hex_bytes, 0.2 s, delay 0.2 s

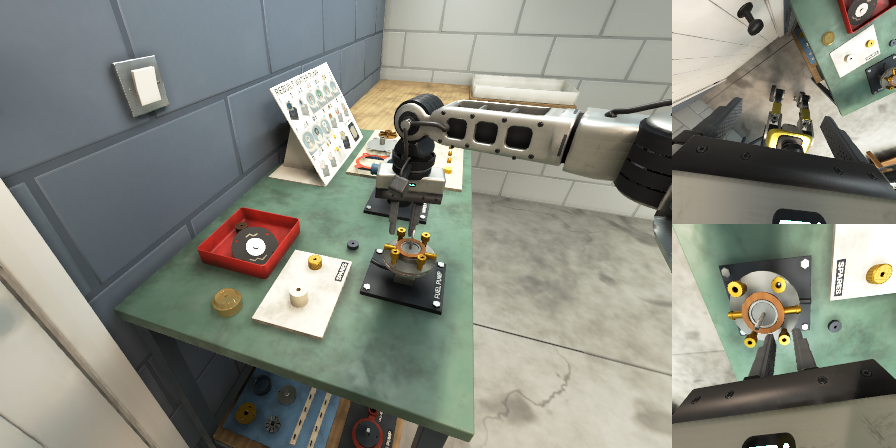R 126 358 481, 0 100 0, -98 0 19, 25. L -267 3 163, 0 100 0, 91 0 42, 110. Base. Head -25 36. Camera 460, 0 59 81, 100 0 0

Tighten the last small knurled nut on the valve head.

8008008008037FBCD3FFF800800800800800800000800800800800800
